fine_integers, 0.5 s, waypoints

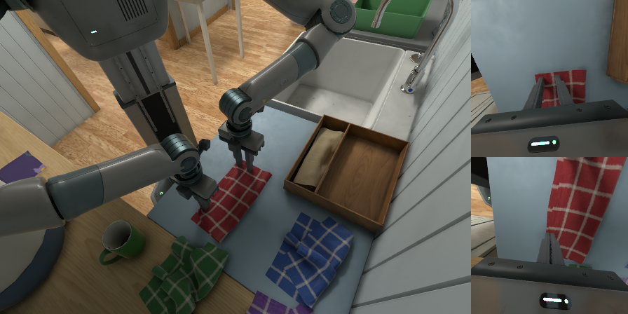R 456 -46 16, 0 0 -100, 92 38 0, 2. L 412 134 14, 0 0 -100, 92 39 0, 30. Base. Camera 802 -78 669, -54 25 -81, 55 83 -11
45631,-4598,1586,-17455,-26107,19,172,41188,13435,1439,-17380,-26164,19,2960,0,0,0

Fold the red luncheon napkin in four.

45640,-4600,1585,-17457,-26107,23,282,40874,13334,1427,-17371,-26163,12,2966,0,-2,1
